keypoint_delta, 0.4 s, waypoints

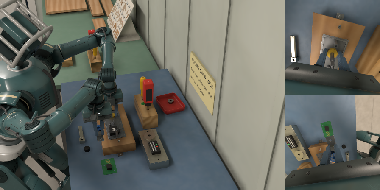R -194 935 1150, 0 100 0, -97 0 -23, 13. L -169 1031 1397, 0 100 0, 97 0 23, 34. Base. Camera 1932, -1 55 83, 100 2 0

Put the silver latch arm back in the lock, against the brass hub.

R500500501487499496512499502 L501498500509501502488500498 B500500500
